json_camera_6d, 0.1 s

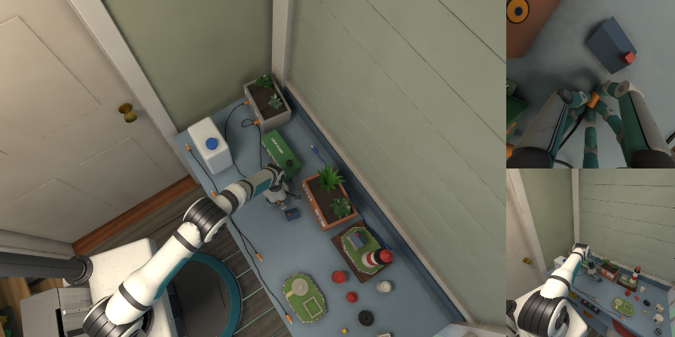R 106 137 1489, 12 45 88, -97 23 2, 12, tips 0 -14 146, 27 -8 146, 8 11 147, -8 11 146, -13 -5 146. Base. Camera 1474, -4 -32 -95
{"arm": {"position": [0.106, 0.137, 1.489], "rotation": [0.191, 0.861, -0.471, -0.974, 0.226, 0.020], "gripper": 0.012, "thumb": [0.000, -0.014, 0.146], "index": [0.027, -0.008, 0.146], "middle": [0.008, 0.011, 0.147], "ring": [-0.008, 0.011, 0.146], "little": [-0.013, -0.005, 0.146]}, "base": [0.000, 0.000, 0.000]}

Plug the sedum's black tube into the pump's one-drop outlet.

{"arm": {"position": [0.105, 0.138, 1.488], "rotation": [0.192, 0.863, -0.467, -0.974, 0.226, 0.017], "gripper": 0.000, "thumb": [0.000, -0.004, 0.141], "index": [0.013, -0.004, 0.140], "middle": [0.000, -0.002, 0.138], "ring": [0.000, 0.001, 0.138], "little": [0.000, 0.000, 0.138]}, "base": [0.000, 0.000, 0.000]}
